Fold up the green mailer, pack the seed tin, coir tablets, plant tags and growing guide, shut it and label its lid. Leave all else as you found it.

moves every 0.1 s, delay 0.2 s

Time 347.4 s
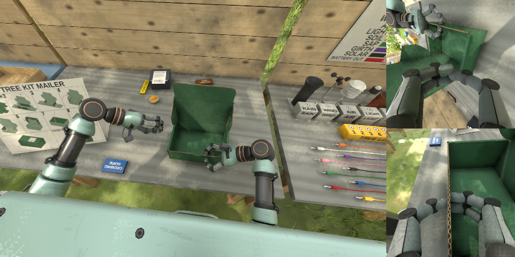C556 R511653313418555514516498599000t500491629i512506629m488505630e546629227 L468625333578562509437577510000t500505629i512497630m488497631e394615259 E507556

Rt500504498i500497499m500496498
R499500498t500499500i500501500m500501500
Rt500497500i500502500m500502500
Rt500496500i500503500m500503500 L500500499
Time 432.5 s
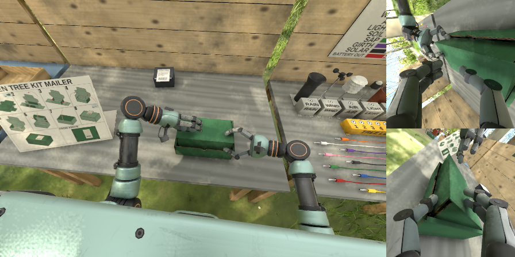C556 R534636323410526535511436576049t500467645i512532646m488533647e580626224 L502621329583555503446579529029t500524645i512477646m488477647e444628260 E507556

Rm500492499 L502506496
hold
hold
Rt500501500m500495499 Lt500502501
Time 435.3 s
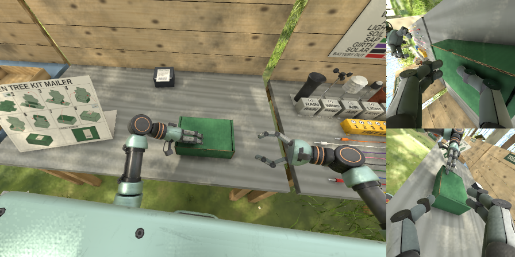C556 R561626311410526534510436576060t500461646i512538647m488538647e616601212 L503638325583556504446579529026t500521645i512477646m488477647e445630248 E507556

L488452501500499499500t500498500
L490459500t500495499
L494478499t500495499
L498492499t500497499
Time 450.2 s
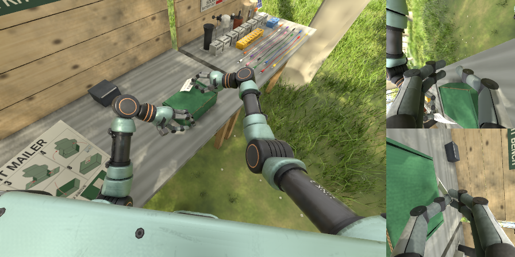C556 R502620392416538539476410537000t500493645i512503645m488504647e551599289 L494621335578561512443579477016t500518645i512484647m488484647e437628261 E507556

R502512496497500498500 L489502523479476499500t500495500i500505500m500506500
R502511496497500497500 L488503527479476499500t500495500i500505500m500506500
R502509496497500497500 L489503532479476498500t500495500i500505500m500505500
R502508497496500497500 L489503537479476498500t500495500i500505500
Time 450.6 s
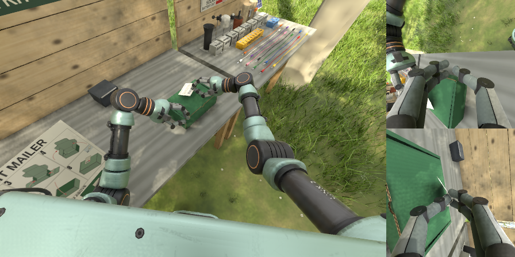C556 R503626391417541537475412540000t500493645i512503645m488504647e551600289 L490623344574565518457565437004t500511645i512490647m488491647e435626267 E507556

R502508497495500497500 L489501541478476498500t500495498i500504498m500505498
R501507497496500497500 L488499544478476498500t500489494i500509496m500510495
R501506497496500497500 L488497546478477498500t500482490i500514493m500515492
R501505497496500497500 L488495547479477498500t500488494i500509496m500510495
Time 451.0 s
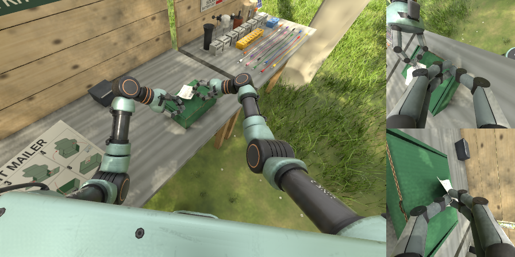C556 R504630390418546535471415545000t500493645i512503645m488504647e551599290 L485624359568570520484541410000t500506645i512495646m488496647e434622278 E507556

R502506497496500497500 L487492545479476498500t500496498i500503499m500504498
R502506496496500498500 L487491539480477499500t500501501i500500501m500501500
R501503497497500499500 L492493524487485499500i500499500m500501500
L497496508m500501500
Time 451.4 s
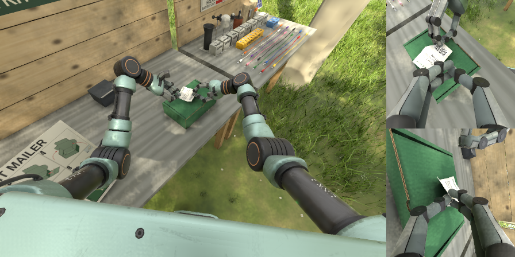C557 R504634389420551532468419550000t500493645i512503645m488504647e551598290 L481623378564575519516511402000t500503644i512497645m488498646e435611294 E507556

Lt500499499
R500498497 Li500501500
hold
hold
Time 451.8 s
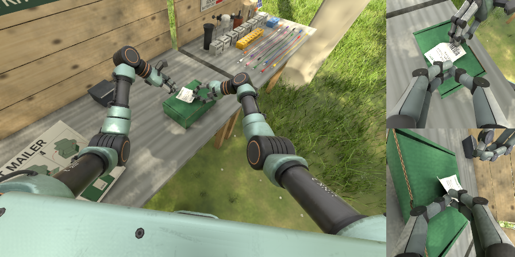C557 R504635389421553531467421552000t500493645i512503645m488504647e551597291 L478622385562576518529499404000t500505645i512496646m488497647e435606300 E507556

R500499498500502500500 L510509512t500498500m500502499
R500499497500503500500 L519518523
R500499496500504500500 L522521526500501500500
R501498496500504500500 L519520522t500499499m500501499
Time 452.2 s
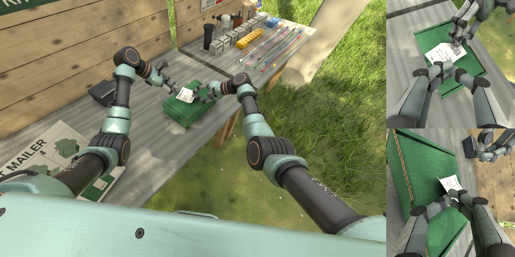C556 R504635389421553531468421552000t500493645i512503645m488504647e551598290 L480623387562576519529500404000t500505645i512496646m488497646e436605301 E507556

R500499496 L513519515
L507518507
R499499498500501500500 L504517503t500498499i500502499m500502499
L503516501
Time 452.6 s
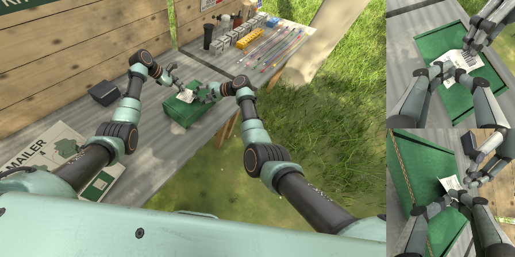C557 R504635387423553535470421554000t500493645i512503645m488504647e549602287 L487632396562576518528499404000t500505645i512496646m488497646e443598307 E507556

R500499500 L505513498t500498500
R500499501 L507509495
R499500501 L510509491m500501500
R499501501t500504498i500495498m500499499 L512509490
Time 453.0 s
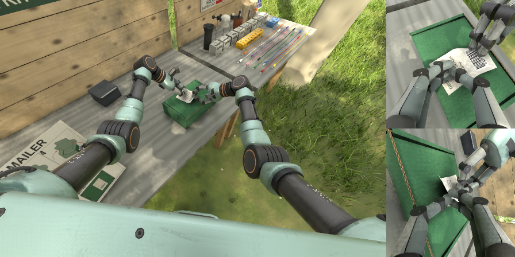C556 R504635388423553536471421554000t500493645i512504646m488504646e549602287 L489638397562576518528500404000t500505645i512496646m488497645e444598307 E507556

R499500501t500501499i500498499m500500499 L510513490t500499499
R499500501t500499500i500499499m500501500 L507516492m500501501
R499500501t500498500i500501499m500503500 Lm500503501
Rt500497500i500502499m500504500 L505516493
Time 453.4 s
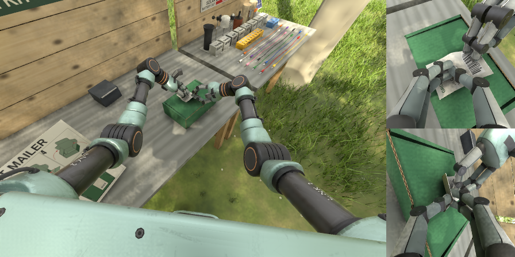C556 R504635389423553536471421554000t500493644i512506646m488503646e549601289 L492639396562576520529502404000t500505645i512496646m488497645e446600306 E507556

Rt500495500i500503499m500505500
Rt500489501i500510500m500511501 Lm500502501
Rt500488501i500509501m500510501
Rt500489501i500506501
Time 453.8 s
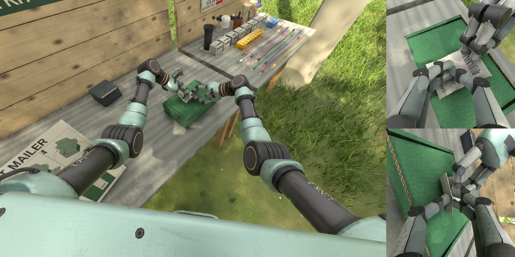C556 R504635389423553536471421554001t500490644i512508646m488507646e549600289 L492639396562576521529503404000t500505644i512496646m488497644e446601306 E507556

Rt500491501
R500501500
Rm500501500
hold
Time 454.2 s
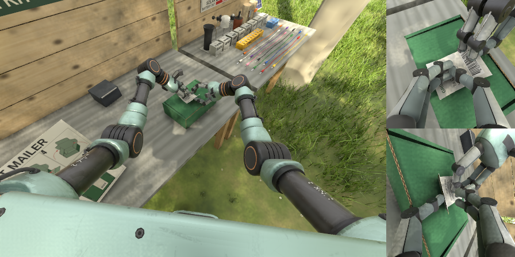C556 R504635389423553536471421554020t500479645i512516646m488516647e549600289 L492639396562576521529503404000t500505644i512496646m488497644e446601306 E507556

R500501499500500500500t500498502
R503500497t500499502
R506499493
R508498491t500500501
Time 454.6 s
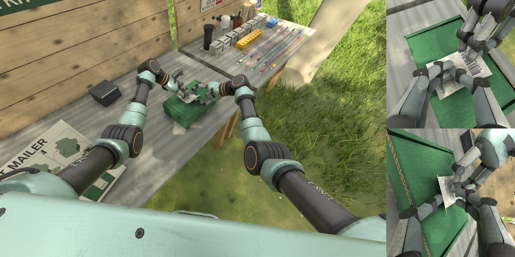C556 R504635389423553536470421554023t500477645i512516646m488517647e549600289 L492639396562576521529503404000t500505644i512496646m488497644e446601306 E507556

R508498490t500502500 Lt500499499
R509497491500501500500t500504499 Lm500498503
R509497491t500505498 Lt500498499m500495503
R507496494t500506498
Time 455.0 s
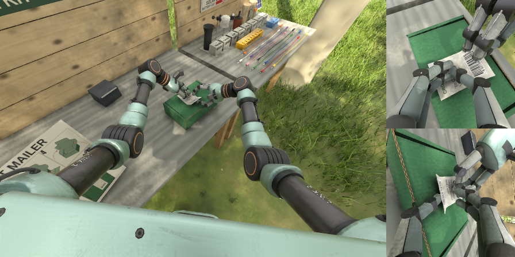C556 R506635386423553536471421554025t500475647i512516646m488517647e549604286 L493639395562576520528502404000t500507645i512497646m488502643e446601305 E507556

Rt500507497 Lt500497499
Rt500508497 Lt500498499m500492505
Lm500491505
R504497499t500508497 L496513497
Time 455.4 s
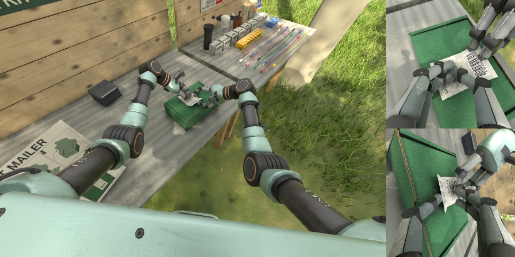C556 R507635384424553537471421554023t500476647i512516646m488517647e549607283 L494639395563575519528501404000t500508645i512497646m488504641e447601305 E507556

Rt500507497 L495515498
Rt500507497 L495517498t500498499
R504497500t500507497 L495519498
R504497499 L494520498499500502500t500498499m500490506
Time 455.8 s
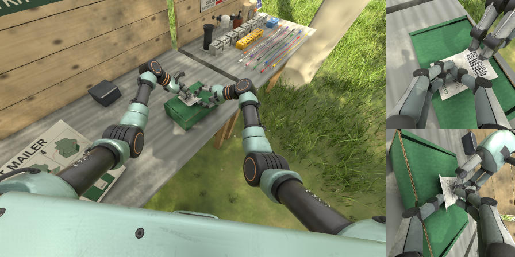C556 R507635384424553537471421554020t500479646i512516646m488517647e549607283 L494640395563575519528500404000t500508645i512497645m488504640e447601305 E507556

R506497498t500506497 L493520498t500498499
R507498496 L492520498t500498499
R508497495t500506496 L492520498t500498499m500488507
R509496494 L491520498
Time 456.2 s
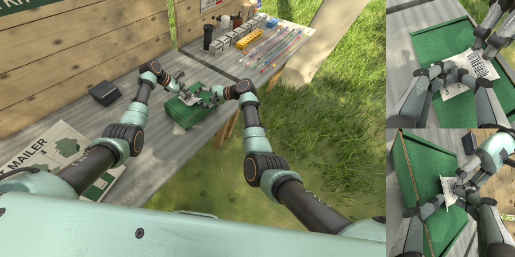C556 R508635384424553537471421554020t500480646i512516646m488517647e549607283 L494640396563575519528501404000t500509645i512498645m488506639e447600306 E507556

R508495495t500507496 Lt500490496i500505498m500492506
Rt500501500 Lt500482492i500511495m500498503
Rt500497503 Lt500481491i500512494m500501502
Lt500481491m500502502
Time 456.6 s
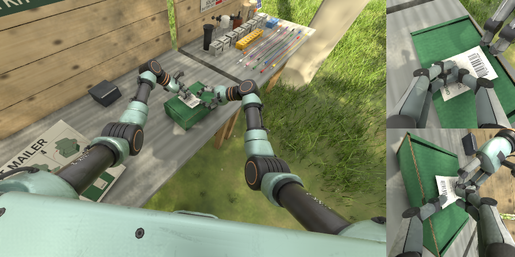C556 R510634382424553537471421554014t500485643i512516646m488517647e550609282 L493640397563575519528501404000t500509644i512498645m488506638e446599308 E507556

Lt500481490m500503502
hold
R498501502
R497502503 Lm500503502
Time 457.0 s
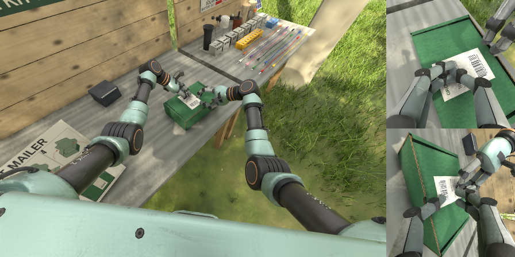C556 R510634382424553537471421554017t500482645i512516646m488517647e550609282 L493640397563575519528501404000t500506643i512500644m488507638e446599308 E507556

R497501503
Lt500481490
hold
hold
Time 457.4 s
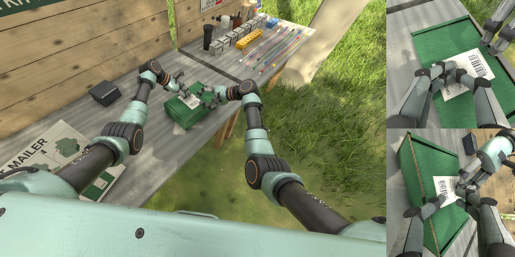C556 R510634382424553537471421554018t500482646i512516646m488517647e550608282 L493640397563575519528501404000t500506644i512500644m488507638e446599308 E507556

R507499511498506496500 Lt500483492i500508496m500501503
R514497521495512492500 Lt500490496i500504498m500496505
R517495526494515490500 Lt500496499i500499500m500492507
R517497526494514491500 Lt500499500i500497501m500489507
R515501523496510493500
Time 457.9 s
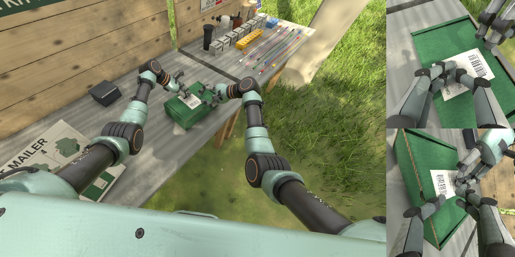C556 R513634386429558541472424559018t500482646i512516646m488517647e550607284 L493640397563575519528501404000t500506644i512500645m488507638e446599308 E507556

R511506519498505496500 Lt500494497i500501499m500492506
R507511513 L492519496t500486493i500508496m500497504
R503512508 L491518496t500480489i500513493m500503501
R500513503 L489517496499501502500t500480489
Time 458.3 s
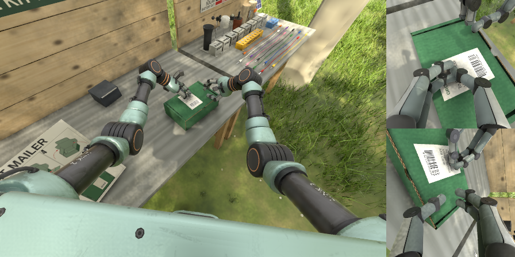C556 R520634395441567546474431567018t500482646i512516646m488517647e551601290 L493640397563575519528501404000t500507645i512498645m488507638e446599308 E507556

R499511501 L486514495499502502500
R498507500 L483511494499503502500
L483508494499504501500t500481490m500504501
Rt500497501 L488506492499504501500
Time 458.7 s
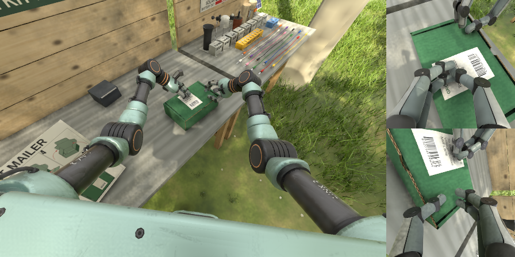C556 R521638397442567546474431567016t500483645i512516646m488517647e552599290 L492640397563576518527501404000t500505644i512500644m488506639e445599307 E507556

Rt500496501 L495504489
Rt500495502 L504505484t500485492i500509496m500503500
Rt500494502 L512505479499501500500t500491495i500504498m500499501
R499502498t500493502 L517505477t500498499i500499501m500494504
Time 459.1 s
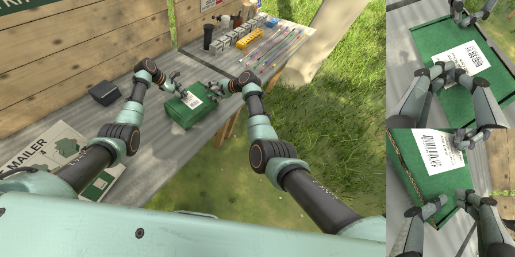C556 R522639396442567546474431567014t500485644i512516646m488517647e553600290 L489639394563576515523501403000t500504644i512500644m488505641e443600306 E507556

Rt500493502 L519505478t500501500i500497501m500492505
Rt500493502 L520504477m500492505
Rt500492503 L520504477t500500499
L520504479t500500499
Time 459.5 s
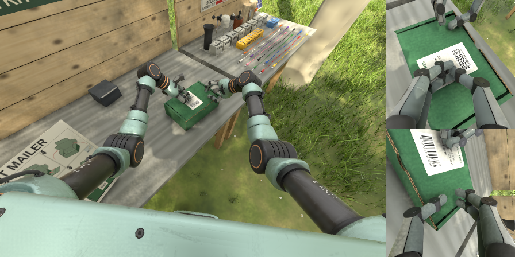C556 R522639396442567546474431567015t500484644i512516646m488517647e553600289 L494639386563576515522501403000t500505645i512497646m488504641e447607299 E507556

Rt500491503 L519504482m500492504
L518504491t500501499
Rt500491503 L518503500m500491504
L517502508
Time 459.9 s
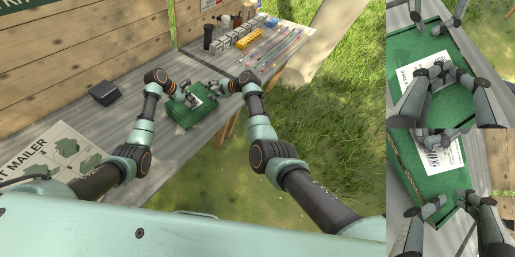C556 R522638396442567547474431567016t500484645i512516646m488517647e553600289 L502640378563576515522501403000t500506645i512497646m488503641e452612293 E507556

Rt500490503 L515501513m500490505
L507501515t500501500i500501500
Rt500490503 L498501517
L488501518m500489506
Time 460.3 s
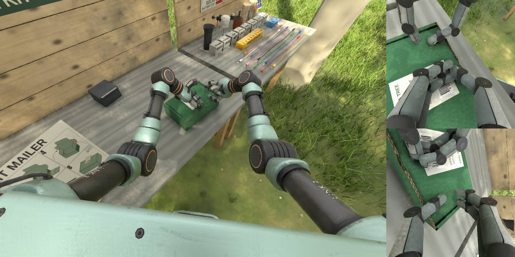C556 R522638396442567547474430567016t500484645i512516646m488517647e553600290 L509640381563577514522500402000t500507644i512496646m488504640e456609295 E507556

Rt500489503 L483502518t500501500
L480502519
L479502518m500488506
L479502518t500502500
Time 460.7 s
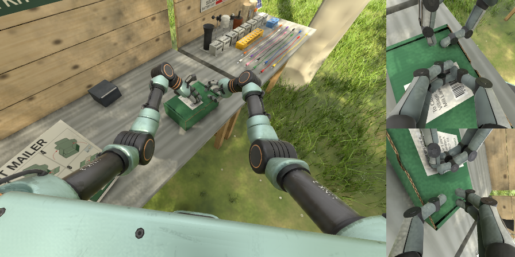C556 R521638397442567547474430567017t500483645i512516646m488517647e553600290 L506640388563576514522500402000t500508644i512497646m488504640e454603302 E507556

Rt500488502 L479503519
L480503519
L480503517m500487506
L486503510
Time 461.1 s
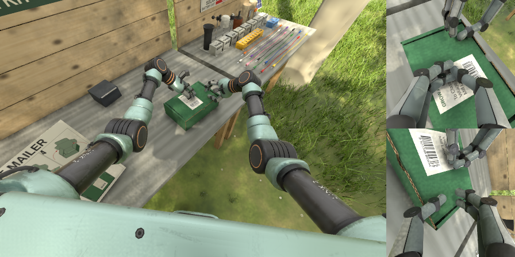C556 R521638397442567547474430567017t500483645i512516646m488517647e553600290 L499640396563576514522500402000t500508644i512497646m488505639e449595309 E507556

hold
Rt500489503
hold
L497504499
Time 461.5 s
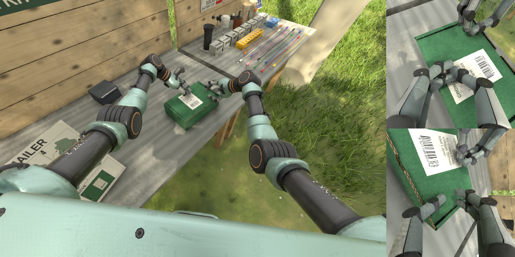C556 R521638397442566547474430567018t500482645i512516646m488517647e553600290 L494640401563576514522500402000t500508644i512497646m488504639e447588314 E507556

L493505499
Rt500489504 L489506498501500499500
L486508497501500498500
L486510495500500498500
Rt500489503 L492510491
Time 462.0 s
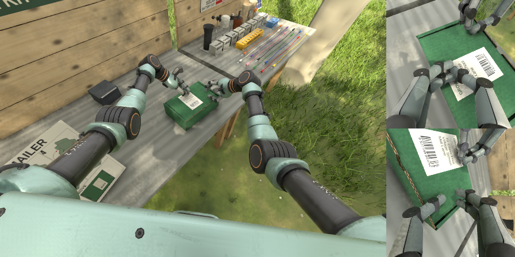C556 R521638397442566547474430567018t500482645i512516646m488517647e553600290 L492640401564575515522501402000t500508644i512497646m488504639e446589314 E507556

L499511486499500501500
L505511481499500502500
Rt500489502 L510513479498500502500
L516514477t500492497i500506498m500503502
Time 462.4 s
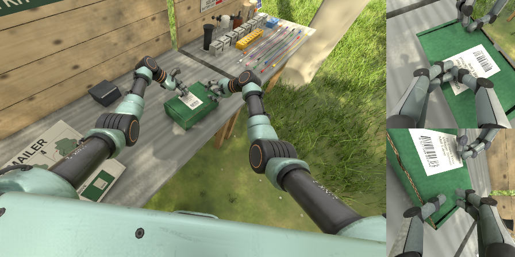C556 R522638397442566547474430567018t500482646i512516646m488517647e553600290 L491639399565574516522502403000t500509644i512497646m488497641e444593311 E507556

Rt500490502 L520514476t500484492i500511494m500512498
L522514475t500482490i500513493m500515496
R499505498499500500500 L521513475497500501500t500490495i500508496m500507500
L520513476t500497499i500502499m500500503
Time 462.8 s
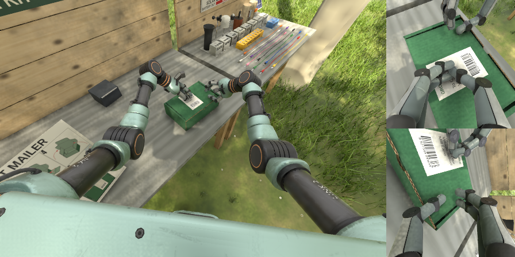C556 R522638397442567547474430567017t500482645i512516646m488517647e553600290 L496640392564575517522503403000t500505642i512499645m488499641e447602305 E507556

L520513477t500503502i500497501m500495505
L521513476
L520513478t500502501
Rt500491503 L514513483
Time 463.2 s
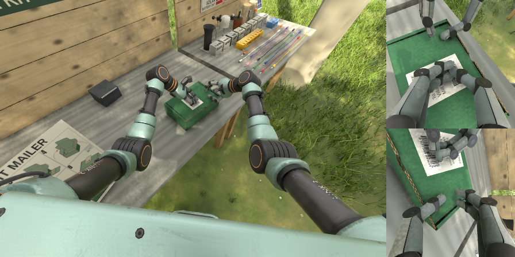C556 R522638397442567547474430567017t500482645i512516646m488517647e553600290 L503640384563576517523503403000t500507644i512498645m488499641e452608298 E507556

hold
hold
Li500501500
L503512495m500498503
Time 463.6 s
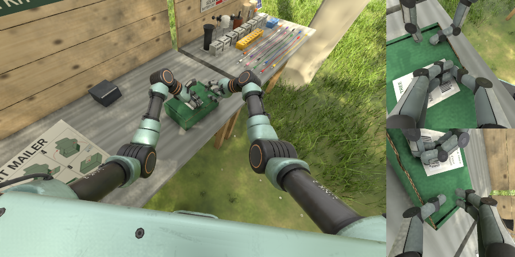C556 R522638397442567547474430567017t500482645i512516646m488517647e553600290 L507640380563576517523503403000t500508644i512497646m488498642e455610294 E507556

R500503498 L502507495t500506501i500495501m500491505
R500500498 L502501495t500517502i500485501m500480505
R500490498 L502496497t500522502i500477501m500475505
R502480497t500492502 L501490499499500500500t500517500i500480500m500474504
R511478490501501497500t500498500 L500486500m500478503
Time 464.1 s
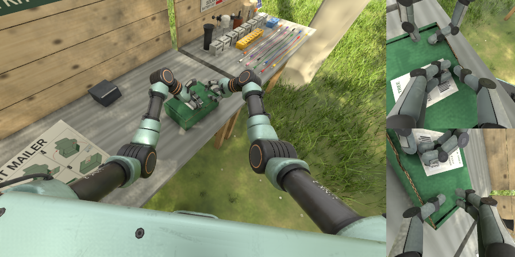C556 R522638396442567546474431567019t500481646i512516646m488517647e553600289 L507639379563576515522501403011t500519646i512488647m488491643e455610293 E507556

R523483481502503494500t500505498 L499483499t500502500m500491501
R534492470503505491500t500507498 L499484498m500499500
R542497462504506490500 L498485499500500501500t500499500m500503499
R544501456504507488500 L491487501501500504500
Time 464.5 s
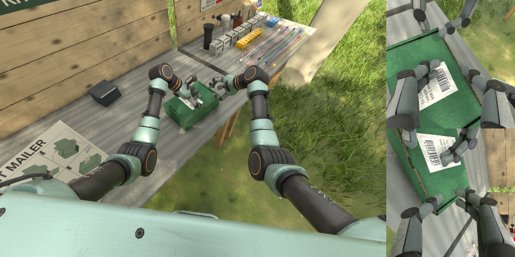C557 R528630391447569549472431567022t500478646i512516646m488517647e553604285 L507634379563576515522500403043t500531646i512472647m488468647e456609294 E507556

R544501452504507487500 L482488504502500508500m500502500
R541504453504508487500 L474489505502499510500
R541507454504508486500 L470489506502498512500t500499500m500501500
R543512455505509484500 L469489505502498512500m500501500
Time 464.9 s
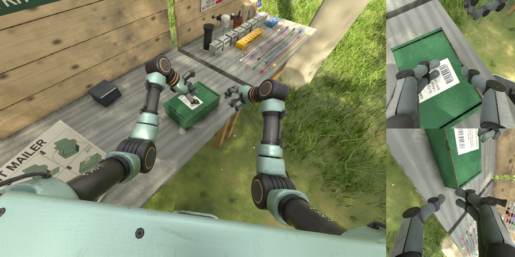C556 R545631373465574558467433566018t500481646i512516646m488517647e555618269 L502629380557581516522504403041t500530646i512472647m488471646e455608296 E507556

R544514455505508483500 L470488504502498512500
R544516454506507481500 L470487503502497512500
R544514454507505479500 L470487503502496512500
R542508450508503476500 L470486503501496511500
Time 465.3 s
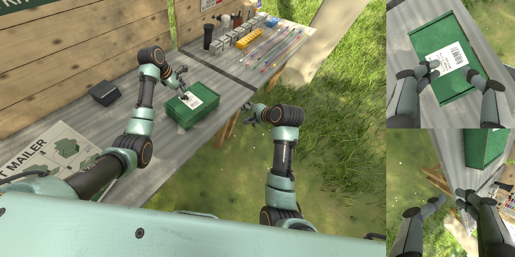C556 R563635355489575565460436566018t500481646i512516646m488517647e559627249 L489625383542588520524511404040t500529646i512472647m488472647e453606299 E507556

R537500449508501474500 L471485501501496510500
R524497462506501481500 L479489500501497508500
R510498482503501491500
L499500500
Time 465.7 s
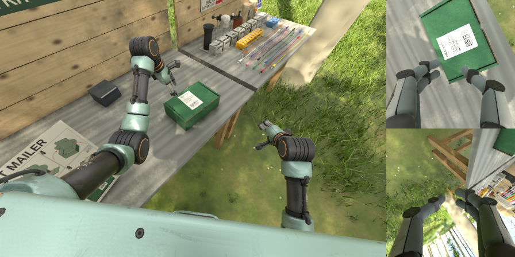C556 R580638334515567573442447562018t500481646i512516646m488517647e565629222 L477620385528593525528517405040t500529646i512472647m488472647e450604302 E507556

hold
hold
hold
R500498498
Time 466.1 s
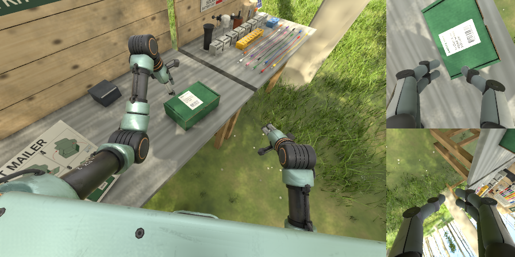C556 R581638333518565573441448561018t500481646i512516646m488517647e566629216 L476620385526594525528517405040t500529646i512472647m488472647e450603302 E507556

R501498497 L500498498
R501498497
hold
hold
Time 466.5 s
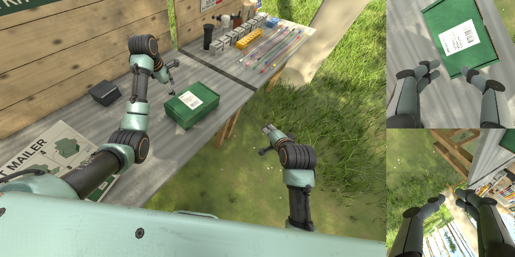C556 R581637332518565573441448561018t500481646i512516646m488517647e566629216 L476619385526593525528517405040t500529646i512472647m488472647e450604302 E507556

hold
B500498501
B502492506
B504483513
B507473520
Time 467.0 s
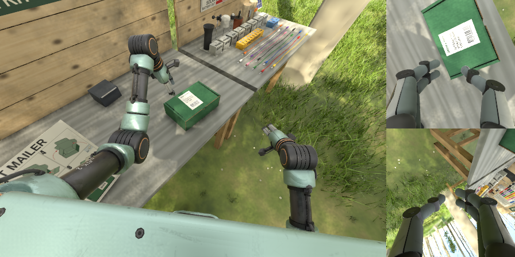C556 R582637332518565573441448561018t500481646i512516646m488517647e567629215 L476619385526593525528517405040t500529646i512472647m488472647e450604302 E507556

L503499499 B509463526
B511455531
B513448537
B515442543
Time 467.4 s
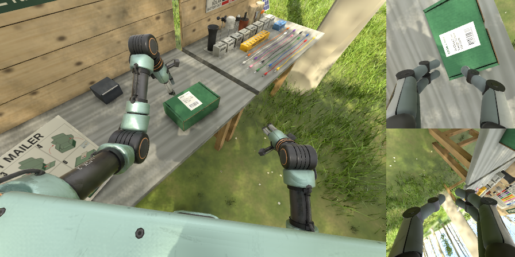C556 R582637332519565573441448562018t500481646i512516646m488517647e565629215 L476619385526593525528517405040t500529646i512472647m488472647e450604302 E507556

B516437546
B517433549
B518431550
B519430551
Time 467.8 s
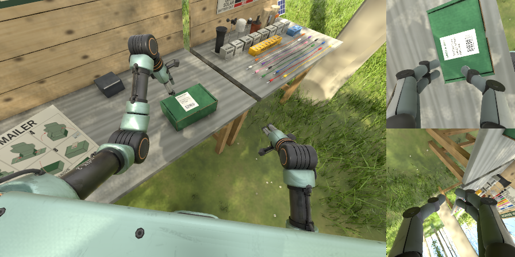C556 R582637332519565573441448561018t500481646i512516646m488517647e564629214 L476619385526593525528517405040t500529646i512472647m488472647e449604303 E507556

B519431551
B518432550
B518434549
B517436547
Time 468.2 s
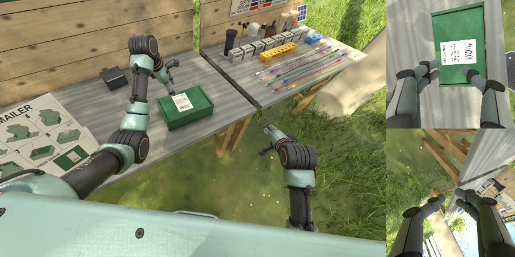C556 R581638332518566573441448561018t500481646i512516646m488517647e562629214 L476619385526593525528517405040t500529646i512472647m488472647e447604303 E507556

B515441543
B513449537
B511456532
B509463528
